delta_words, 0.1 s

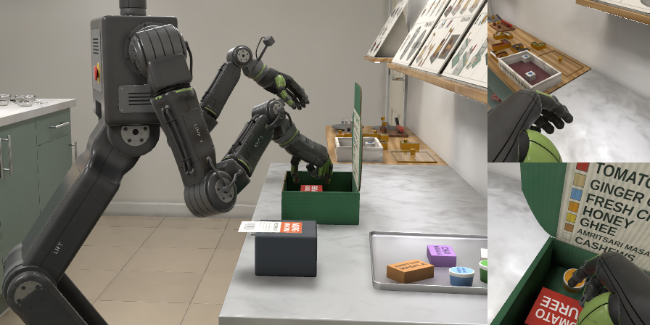R 173 346 1809, 4 90 42, 100 0 -10, 43, tips 15 7 124, 15 86 125, 6 44 74, -10 41 64, -22 40 58. L 164 185 2189, 55 74 -39, -57 0 -82, 62, tips 15 -9 125, 21 -85 126, 4 -86 125, -12 -86 122, -27 -88 109. Base. Camera 415, 0 17 99, 100 0 0

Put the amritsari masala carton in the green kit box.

R left 1 up 39 near 11 cw 1 close 4t500504500i500495500m500500499r500499501l501499501 L right 0t500500500i500500499m500501500r500500500l500500500 B500500500
